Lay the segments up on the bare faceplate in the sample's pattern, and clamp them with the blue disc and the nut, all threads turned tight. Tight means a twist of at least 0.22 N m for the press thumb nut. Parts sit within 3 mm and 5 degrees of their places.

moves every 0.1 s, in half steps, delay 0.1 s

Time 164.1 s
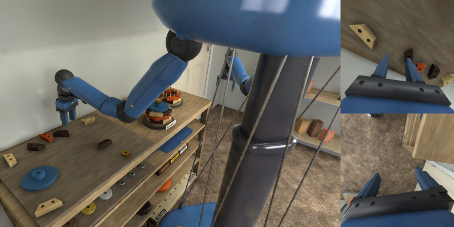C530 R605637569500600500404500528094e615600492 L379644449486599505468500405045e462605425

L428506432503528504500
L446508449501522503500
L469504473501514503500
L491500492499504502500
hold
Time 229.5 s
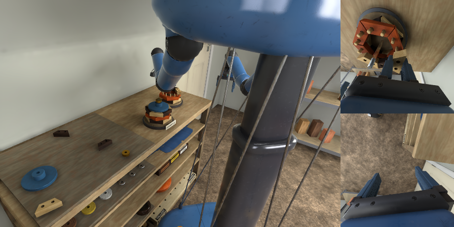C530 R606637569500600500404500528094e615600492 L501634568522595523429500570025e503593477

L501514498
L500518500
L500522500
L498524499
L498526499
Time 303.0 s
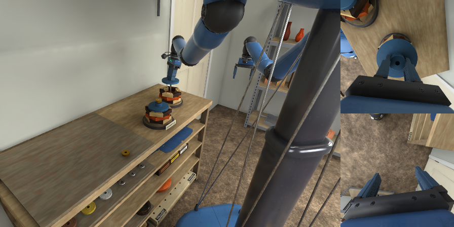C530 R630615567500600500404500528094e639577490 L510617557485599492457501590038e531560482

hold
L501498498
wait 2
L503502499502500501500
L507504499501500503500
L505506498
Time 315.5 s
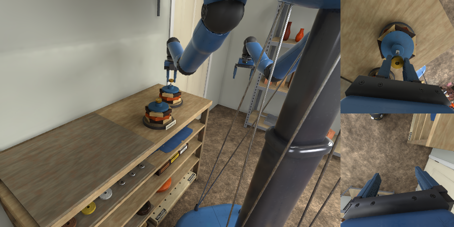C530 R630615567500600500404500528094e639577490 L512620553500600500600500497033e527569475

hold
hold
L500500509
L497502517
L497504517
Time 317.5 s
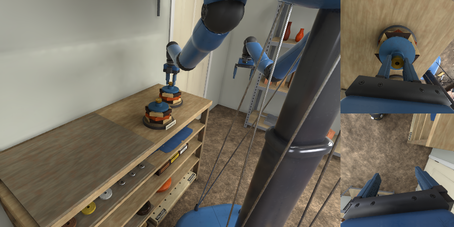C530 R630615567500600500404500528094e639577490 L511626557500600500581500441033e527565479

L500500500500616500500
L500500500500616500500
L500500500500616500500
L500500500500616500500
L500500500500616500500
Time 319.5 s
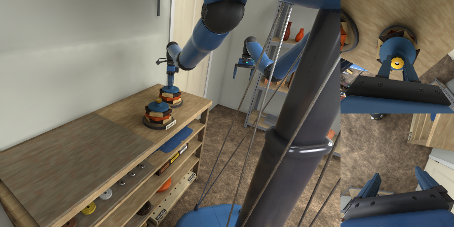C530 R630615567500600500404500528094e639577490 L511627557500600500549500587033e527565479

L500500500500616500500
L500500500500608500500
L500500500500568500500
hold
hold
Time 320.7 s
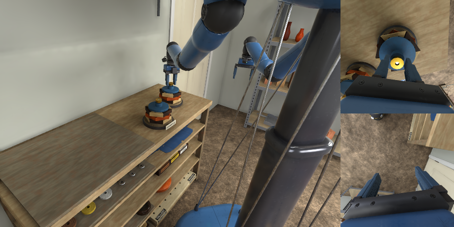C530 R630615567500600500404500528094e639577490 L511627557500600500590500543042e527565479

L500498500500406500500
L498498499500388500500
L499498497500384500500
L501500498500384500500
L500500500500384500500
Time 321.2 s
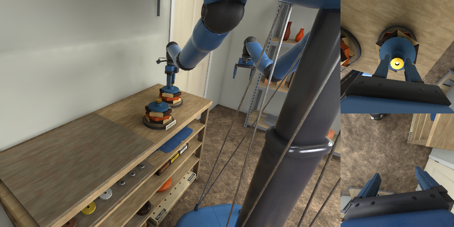C530 R630615567500600500404500528094e639577490 L511627557500600500510500599042e527565479

L500498500500384500500
L500498500498384499500
L501498498498384499500
L500498500500384500500
L501500498500384500500
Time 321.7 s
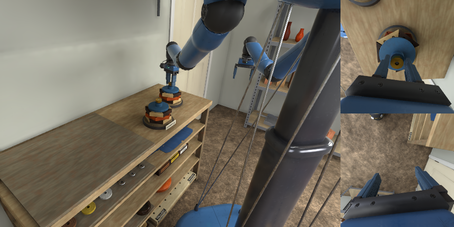C530 R630615567500600500404500528094e639577490 L511627557501600500415501552042e527565479

L501500498500384500500
L500500500500384500500
L500498500500384500500
L500498500500382500500
L500500500500384500500
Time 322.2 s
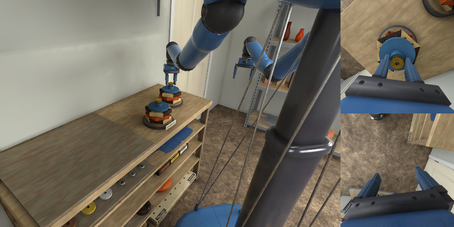C530 R630615567500600500404500528094e639577490 L511627557500600500416501446042e527565478

L500500500498384499500
L500498500498384499500
L500498500500384500500
L501500498500384500500
L501500498500384500500
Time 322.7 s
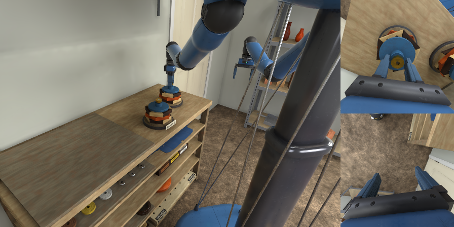C530 R630615567500600500404500528094e639577490 L511627557500600500512500401042e527565479

L500498500500384500500
L500500500499382502500
L500500500499384502500
L500498500500384500500
L498498499500392500460
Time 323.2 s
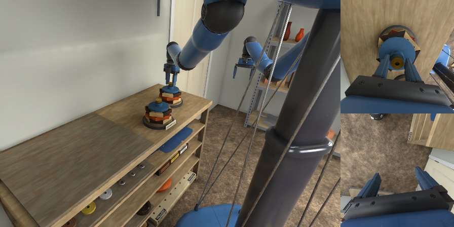C530 R630615567500600500404500528094e639577490 L511627557500600500595500468042e527565479

L499500497500434500460
L501500498500478500460
L500500500500496500500
L500498500500500500466
hold
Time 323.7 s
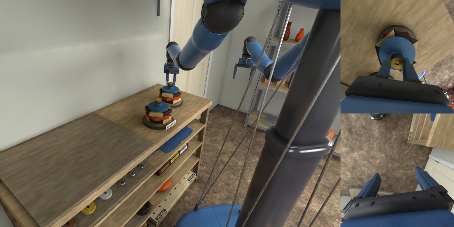C530 R630615567500600500404500528094e639577490 L511627557500600500600500497033e527565479

hold
hold
L500498500500550500500
L500498500500600500500
L500498500500614500500
L500498500500616500500
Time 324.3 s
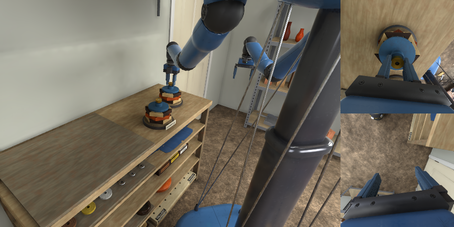C530 R630615567500600500404500528094e639577490 L511627557500600500581500442033e527565479

L500498500501618498500
L500498500501618498500
L500498500500616500500
L500498500500616500500
L500498500501616498500
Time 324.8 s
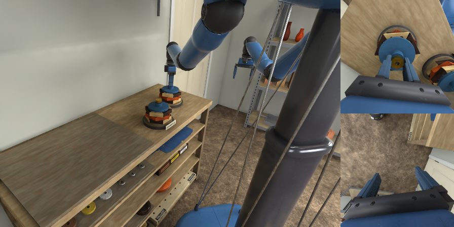C530 R630615567500600500404500528094e639577490 L511627557500600500482500402033e527565479

L500498500501616498500
L500498500500616500500
L500498500502616501500
L500498500501618498500
L500498500500618500500
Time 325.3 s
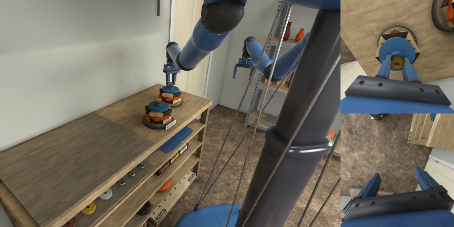C530 R630615567500600500404500528094e639577490 L511627557500600500404500473033e527565479

L500498500501616498500
L500498500501616498500
L500498500500618500500
L500498500500616500500
L500498500501616498500
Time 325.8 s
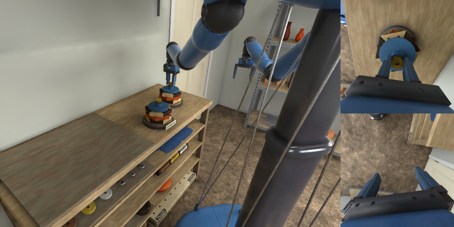C530 R630615567500600500404500528094e639577490 L511627557500600499443501582033e527564479

L500498500501616498500
L500498500501618498500
L500498500500618500500
L500498500500616500500
L500498500500616500500
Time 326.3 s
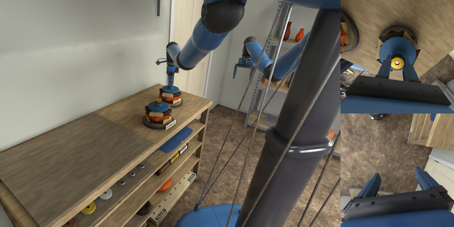C530 R630615567500600500404500528094e639577490 L511627557500600499549501587033e527564479

L500498500500616500500
L500498500501608498500
L500498500501568498500
hold
hold
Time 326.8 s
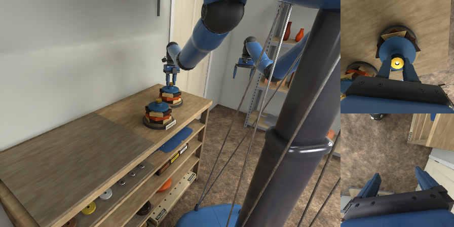C530 R630615567500600500404500528094e639577490 L511627557500600499591500541033e527565479

hold
L500498500500500500510
L500498500500500500509
hold
hold
L501500498500474500500
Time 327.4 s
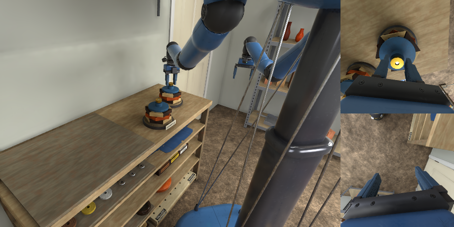C530 R630615567500600500404500528094e639577490 L511627557500600499591500541043e527564479

L501500498500426500500
L500500500500394500500
L500500500500384500500
L500500500500384500500
L501500498501384498500
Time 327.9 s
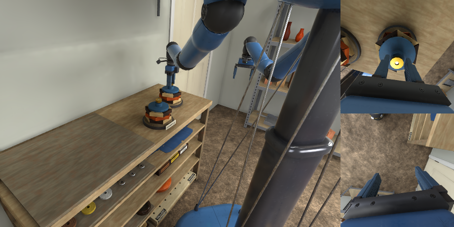C530 R630615567500600500404500528094e639577490 L511627557500600500521500598042e527564479

L501498498501384498500
L498500499500384500500
L500500500500384500500
L500500500498384499500
L500498500498384499500
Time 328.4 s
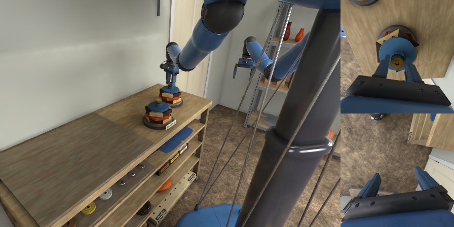C530 R630615567500600500404500528094e639577490 L511627557501600501421500562042e527565478

L500498500500384500500
L501500498500384500500
L501500498500382500500
L500498500500382500500
L500498500501384498500
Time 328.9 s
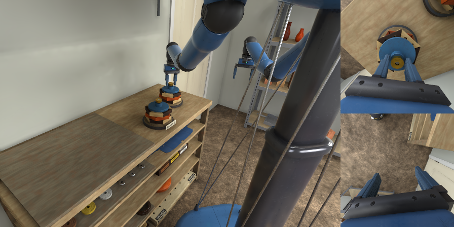C530 R630615567500600500404500528094e639577490 L511627557500600501410500455042e527566478

L500500500501384498500
L498500499500384500500
L498498499500384500500
L501498498501384498500
L501500498501384498500
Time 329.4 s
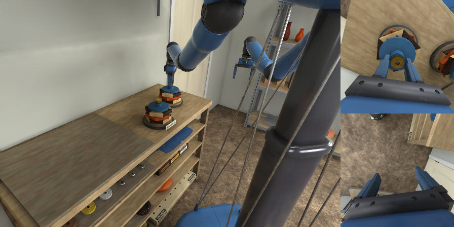C530 R630615567500600500404500528094e639577490 L511627557500600501512501401042e527566478

L500500500498384499500
L500500500498384499500
L500498500500384500500
L501500498500384500500
L500498500500382500500
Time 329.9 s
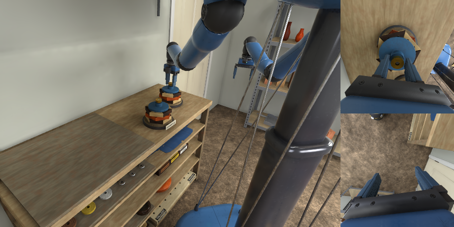C530 R630615567500600500404500528094e639577490 L511627557500600500595500468042e527565479

L500498500500410500460
L500498500500458500460
L501500498500490500460
hold
hold
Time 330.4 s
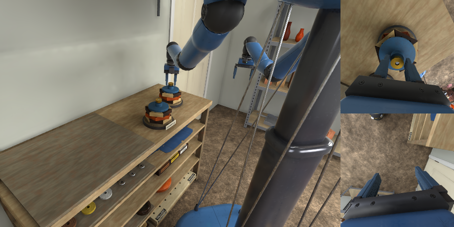C530 R630615567500600500404500528094e639577490 L511627557500600500600500497034e527565479

L500498500500500500466
hold
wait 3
L500500500500550500500
L500500500500600500500
L500500500500614500500
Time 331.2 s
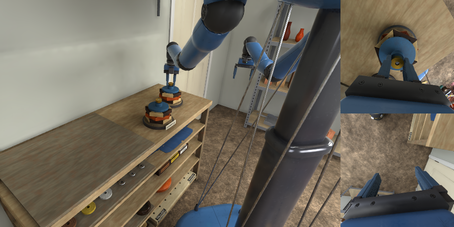C530 R630615567500600500404500528094e639577490 L511627557500600500592500461033e527565479

L500500500502616501500
L500500500502616501500
L500500500500616500500
L500500500500618500500
L500500500502618501500
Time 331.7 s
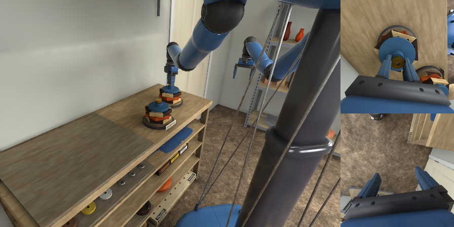C530 R630615567500600500404500528094e639577490 L511627557500600500516500401033e527565478

L500500500502616501500
L500500500502616501500
L500500500500616500500
L500500500500616500500
L500500500502616501500
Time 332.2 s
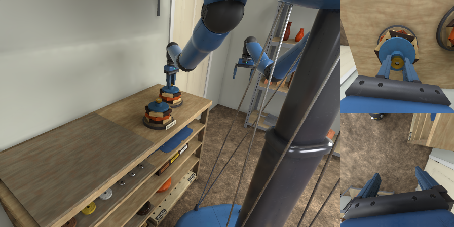C530 R630615567500600500404500528094e639577490 L511627557500600501418501443033e527566478

L500500500500616500500
L500500500500618500500
L500500500502618501500
L500500500500616500500
L500500500500616500500
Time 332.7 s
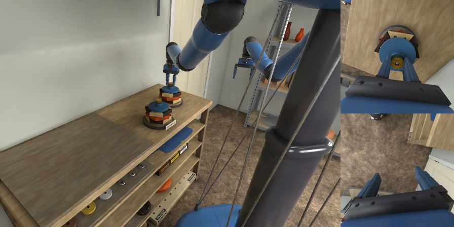C530 R630615567500600500404500528094e639577490 L511627557501600501419501558033e527565478

L500500500502616501500
L500498500502616501500
L500498500502618501500
L500498500502618501500
L500498500502616501500
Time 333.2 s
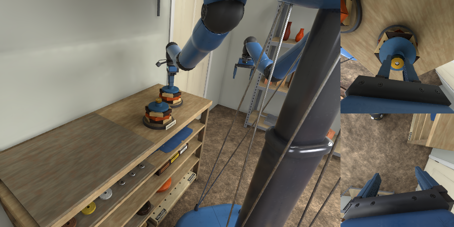C530 R630615567500600500404500528094e639577490 L511627557501600500518500598033e527565479

L500498500502616501500
L500498500502616501500
L500498500502608501500
L500498500500568500500
hold
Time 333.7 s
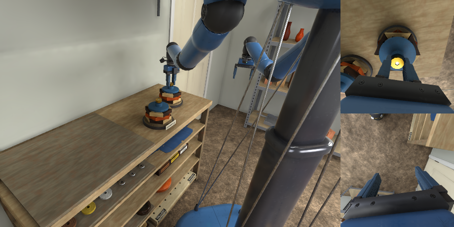C530 R630615567500600500404500528094e639577490 L511627557500600499591500542033e527565479

hold
hold
L500498500500500500510
L500498500500500500509
hold
hold
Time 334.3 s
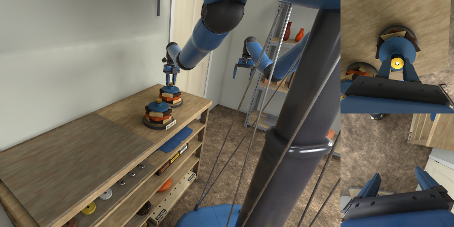C530 R630615567500600500404500528094e639577490 L511627557500600499591500541042e527564479

hold
hold
L501500498500474500500
L501500498500426500500
L500500500500394500500
L500500500500384500500
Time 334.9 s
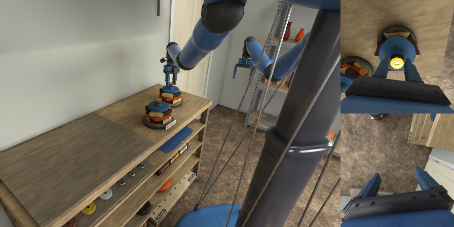C530 R630615567500600500404500528094e639577490 L511627557500600499561500579042e527564479

L500498500500384500500
L499500497500384500500
L500500500500384500500
L500498500500384500500
L500498500500384500500
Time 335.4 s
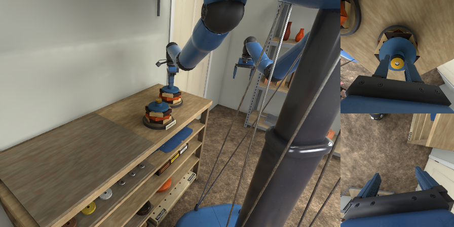C530 R630615567500600500404500528094e639577490 L511627557501600500466500594042e527565479

L501500498500384500500
L500500500500382500500
L500500500500382500500
L500498500500384500500
L501498498501384498500
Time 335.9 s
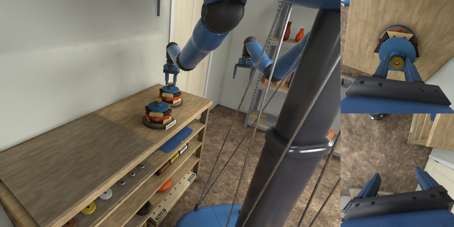C530 R630615567500600500404500528094e639577490 L511627557500600501400500499042e527565478

L500498500501384498500
L498500499500384500500
L498500499500384500500
L501500498500384500500
L501498498500384500500
